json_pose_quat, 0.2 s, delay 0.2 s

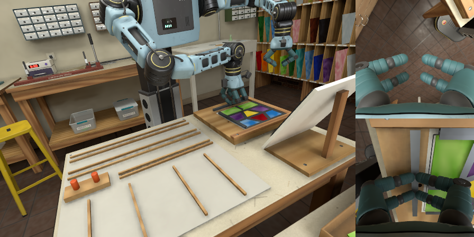R 334 87 870, 0 0 -100, 97 -24 0, 0, tips 19 -8 109, 19 9 109, -19 8 109, -19 -8 109. L 397 332 979, 0 0 -100, -86 -51 0, 20, tips 19 18 109, 19 -18 109, -19 -18 109, -19 18 109. Base. Camera 818 -554 1211, -74 52 -43, 62 77 -13
{"right": {"position": [0.334, 0.087, 0.870], "rotation": [0.001, -0.786, -0.618, -0.002], "gripper": 0.000, "thumb": [0.019, -0.008, 0.109], "index": [0.019, 0.009, 0.109], "middle": [-0.019, 0.008, 0.109], "ring": [-0.019, -0.008, 0.109]}, "left": {"position": [0.397, 0.332, 0.979], "rotation": [0.002, 0.868, -0.496, 0.001], "gripper": 0.020, "thumb": [0.019, 0.018, 0.109], "index": [0.019, -0.018, 0.109], "middle": [-0.019, -0.018, 0.109], "ring": [-0.019, 0.018, 0.109]}, "base": [0.000, 0.000, 0.000]}

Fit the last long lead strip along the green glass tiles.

{"right": {"position": [0.335, 0.092, 0.864], "rotation": [0.001, -0.786, -0.618, -0.003], "thumb": [0.019, -0.005, 0.107], "index": [0.019, 0.004, 0.106], "middle": [-0.019, 0.004, 0.106], "ring": [-0.019, -0.004, 0.106]}, "left": {"position": [0.397, 0.332, 0.980]}}
